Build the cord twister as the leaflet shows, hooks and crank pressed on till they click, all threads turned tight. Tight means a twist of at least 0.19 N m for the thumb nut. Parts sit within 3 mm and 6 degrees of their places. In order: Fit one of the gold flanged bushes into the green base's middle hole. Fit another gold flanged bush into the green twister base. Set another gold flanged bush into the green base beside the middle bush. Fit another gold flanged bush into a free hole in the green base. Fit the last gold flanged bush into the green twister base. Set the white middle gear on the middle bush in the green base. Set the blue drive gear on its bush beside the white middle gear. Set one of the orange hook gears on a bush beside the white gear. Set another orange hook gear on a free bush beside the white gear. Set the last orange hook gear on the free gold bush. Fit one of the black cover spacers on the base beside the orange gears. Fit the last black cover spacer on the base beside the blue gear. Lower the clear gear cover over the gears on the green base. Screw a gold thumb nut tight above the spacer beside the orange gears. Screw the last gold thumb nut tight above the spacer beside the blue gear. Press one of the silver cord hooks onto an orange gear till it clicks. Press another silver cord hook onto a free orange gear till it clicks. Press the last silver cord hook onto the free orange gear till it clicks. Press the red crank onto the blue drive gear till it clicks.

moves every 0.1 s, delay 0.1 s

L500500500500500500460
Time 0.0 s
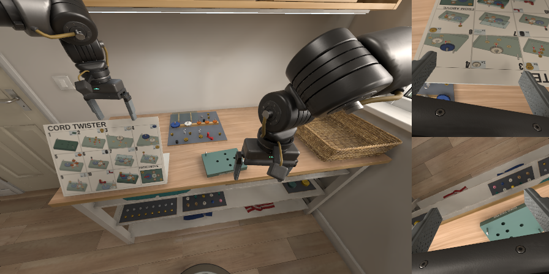C540 R537586307500600500400500504110e598504306 L422567356500600500400500504110e396493299 E503540

R504500500500503500500e504497496 L500499497500501500460
R511500501500508500500e510492490 L500498493500503500460
R525500503500517500500e521487480 L500496487500505500460
R540499505500527500500e534490474 L501495482500507500460
R551499506500536500500e545500471 L501494476500509500460
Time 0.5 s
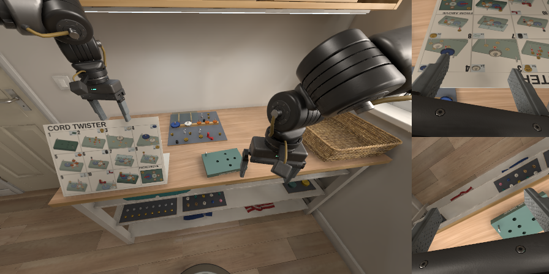C540 R547586309500600500404500527110e607500299 L422566351500600500401500511064e394492295 E503540

R557500507500540500500e545501467 L501493472500511500465
R559501508500541500500e544503464 L501492470500512500500
R559500508500541500500e539501462 L500492468500512500500
R556500507500540499500e534505467 L499493470499511500500
R554499507500538499500e531509471 L499494475499510500500
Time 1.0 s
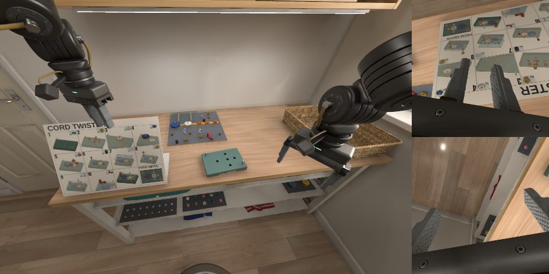C540 R576586313499600500445500584110e628502282 L422562336500600501405500531029e385490285 E503540

R544500506500531499500e524511479 L500495482499508500500
R531501505500521499500 L501497487500506500500
R516500504500511499500 L500498492
R505500501500504499500
R500499500
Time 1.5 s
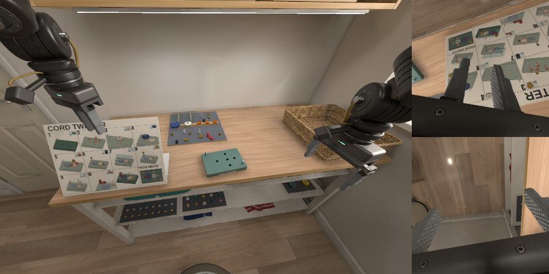C540 R589586315499600499476500597110e636506275 L422561330500600501408500539029e382489281 E503540

L500500500
hold
hold
R500500500
B500500504
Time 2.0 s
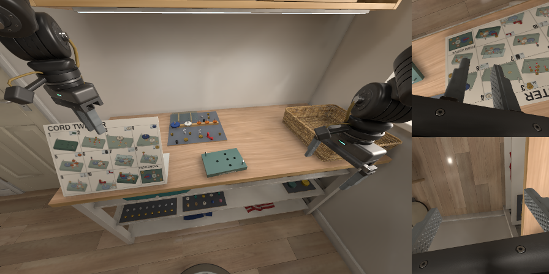C540 R589586315500600500476500597110e635506275 L422561330500600500408500539029e383489281 E503540

B500500514
B500500529
R499500501 L498500499 B500500543
B500500555
R497499500 B500500565
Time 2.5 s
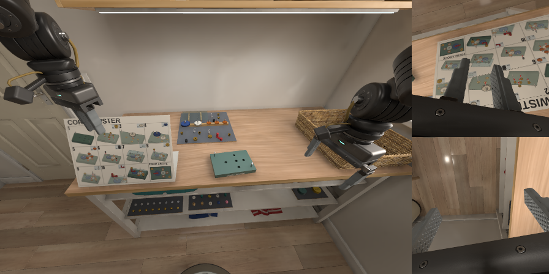C540 R589586315500600500476500597110e636506273 L422561330500600500408500539029e384489283 E503540

R498499500 L498500499 B500500572
B500500575
B500500576
B500500574
B500500569
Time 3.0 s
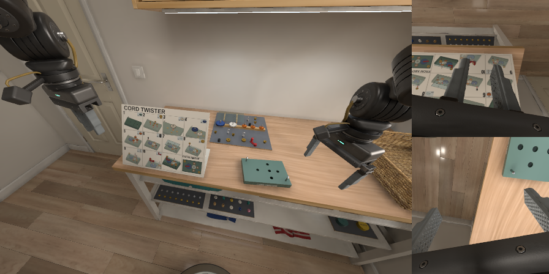C540 R589586315500600499476500597110e637506272 L422561330500600500408500539029e384489284 E503540

B500500560
B500500550
L502500500 B500500538
R502500499 B500500524
L502499501 B501500509
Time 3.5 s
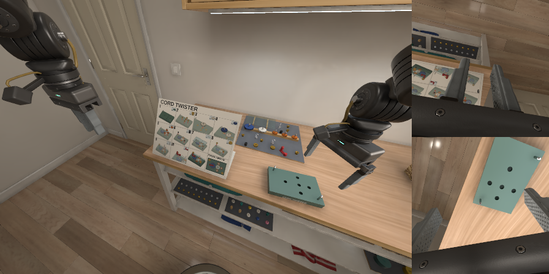C540 R589586315500600499476501597110e636506274 L422561330500600500408500539029e383489282 E503540

R502501499 L502499501 B508500501
B521500499
B536500500
B547500500
B556500500
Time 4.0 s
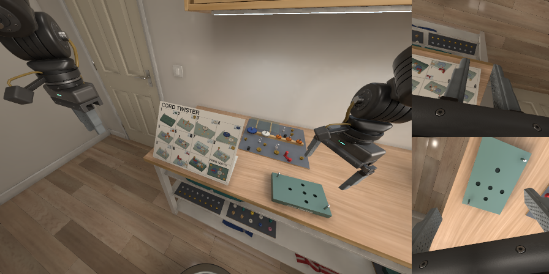C540 R589586315500600500476500597110e636506276 L422561330500600501408500539029e383489282 E503540

B561500500
B563500500
B562500500
B555500500
B547500500
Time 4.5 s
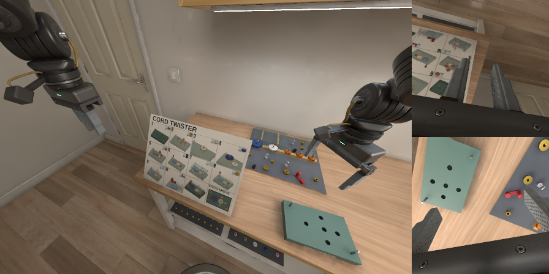C540 R589586315500600499476500597110e635506272 L422561330500600500408500539029e382489278 E503540

B535500501
R500498496 B521500501
B507500499
B500500494
B499500488
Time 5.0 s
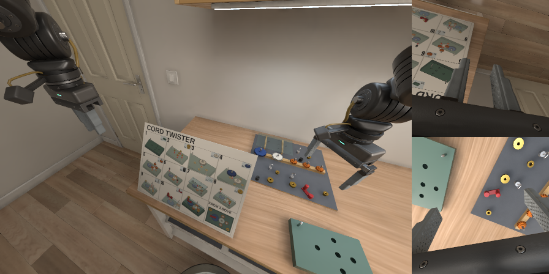C540 R590586315500600499476501597110e636506275 L422561330500600500408500539029e383489281 E503540

B500500480
B500500473
R501501502 B500500466
R501500499 L501500500500501500500 B500500460
R501499497 B500500453
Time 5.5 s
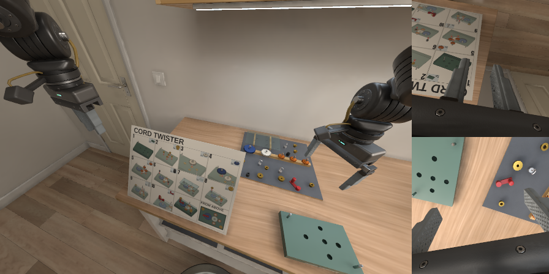C540 R590586315500600499476501597110e636506275 L422561330500600500408500539029e383489281 E503540

L501499499 B499500447
B500500442
R501500500500501500500 B500500436
L501500500 B500500431
B500500427
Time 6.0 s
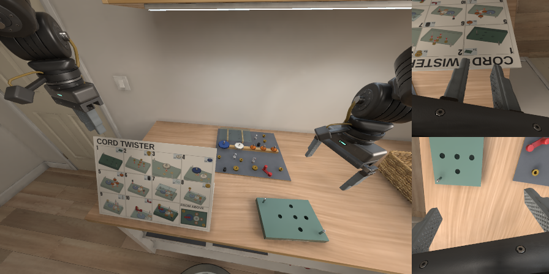C540 R590586314500600500476500597110e634506278 L423561330500600500408500539029e381489278 E503540

L501499499 B500500423
B500500420
B500500418
B500500416
L500500500 B500500413
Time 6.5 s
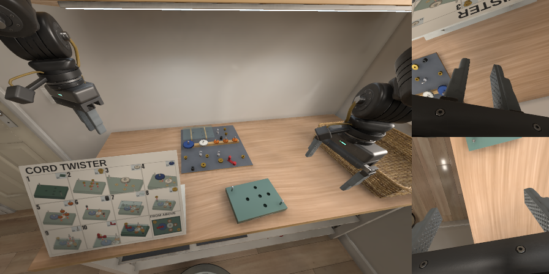C540 R590586314500600500477500597110e636506275 L423561330500600500408500539029e383489281 E503540

B500500414
B500500413
B500500413
R500500499 B500500414
B500500416
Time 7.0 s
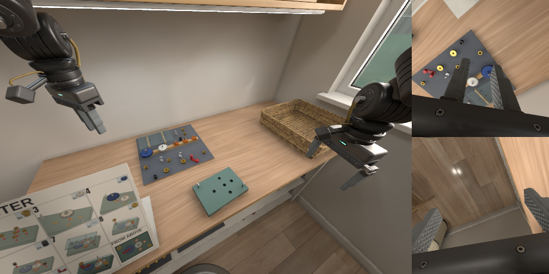C540 R590586314500600500477500597110e636506275 L423561330500600500408500539029e383489281 E503540

B500500419
B500500421
B500500424
B500500428
B500500433
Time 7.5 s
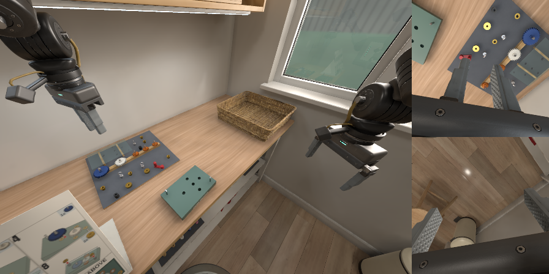C540 R590586314500600500477500597110e634506278 L423561330500600500408500539029e381489278 E503540

B500500438
R499500500 B500500444
L499500499 B500500449
B500500456
B500500462
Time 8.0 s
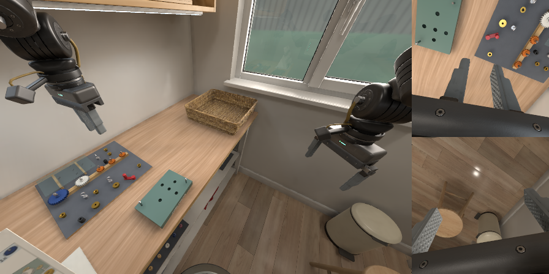C540 R590586314500600500477500597110e635506277 L423561330500600500408500539029e382489279 E503540

B500500468
R499499501 L499500500 B500500475
B500500483
R499500501500499500500 L498500499 B500500490
R499500500
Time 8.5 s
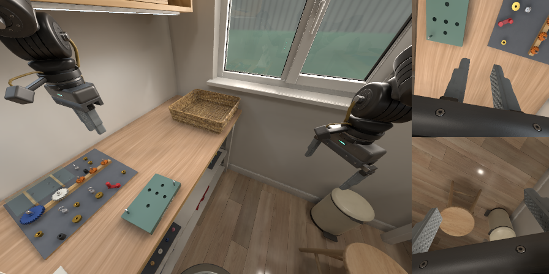C540 R590586315500600500476500597110e635506275 L422561330500600500408500539029e383489281 E503540

hold
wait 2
E501500
E514504
E542512
E574520
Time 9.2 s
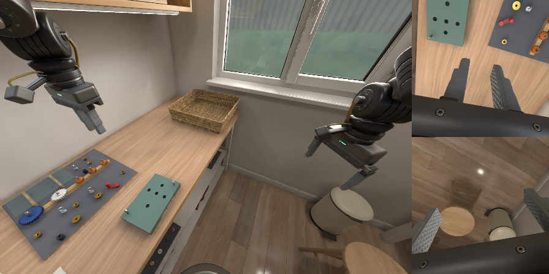C541 R590586314500600500477500597110e636506274 L423561331500600500409500540029e383489282 E503541

E597527
E601528
E583523
E551514
hold
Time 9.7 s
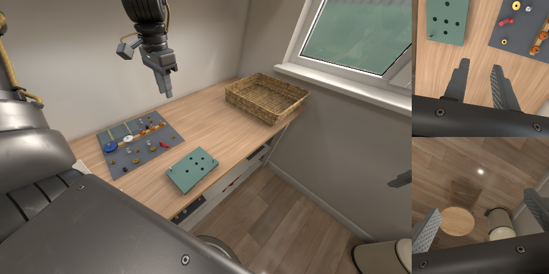C548 R619584265500600500524500597110e641504209 L478558357500600500437500578029e420487332 E530548

hold
hold
hold
hold
hold
L503508504
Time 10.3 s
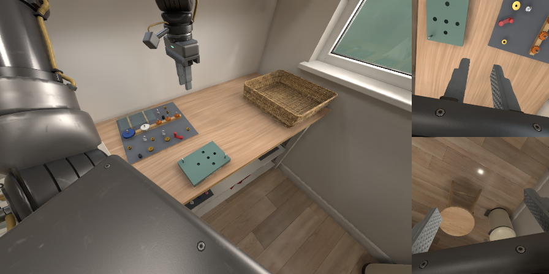C549 R620583259500600500529500596110e640504202 L484558358500600500441500581029e425486336 E533549

L507518509500499500500
L513533518500498500500
L517546525500497500500
L519555529500496500500e524526528
L516559530500496500500e523529527
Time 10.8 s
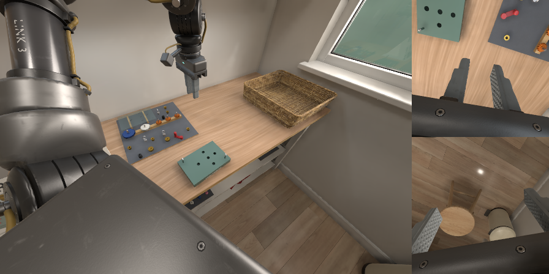C549 R620583259500600500529500596110e640504202 L491576367500600500438500578029e433495346 E533549

L507562529500496500500e515534526
L497564526501496499500e503545527
L483563521501496499500e488547523
L472562517501497499500e477551520
L466558514501498499500e474547514
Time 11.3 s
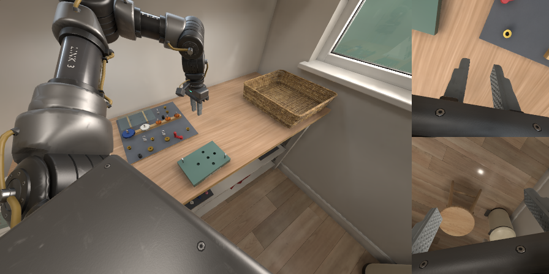C549 R620583259500600500529500596110e639503202 L489604378500600500433500574029e436511357 E533549

L467553512500498500500e473546510
L476539509500498500500e480533505
R501500499 L485525506e488522503
L493512503e495509501
hold
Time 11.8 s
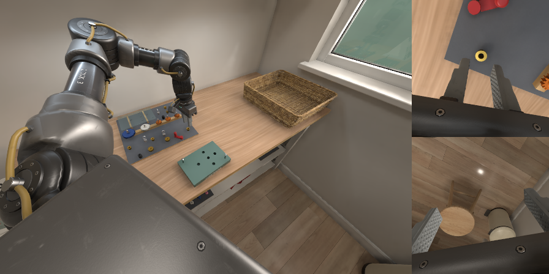C549 R620583259500600500529500596110e640504202 L476625383500600499431501573029e425531361 E533549

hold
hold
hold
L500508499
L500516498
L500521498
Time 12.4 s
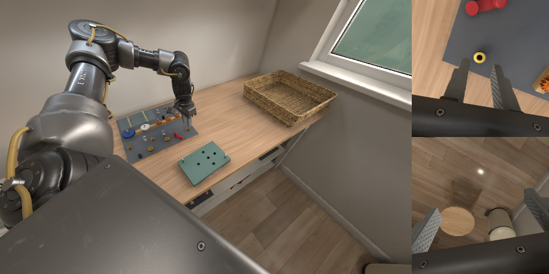C549 R620583259500600500529500596110e640504202 L476628383500600500431500573029e425533362 E533549

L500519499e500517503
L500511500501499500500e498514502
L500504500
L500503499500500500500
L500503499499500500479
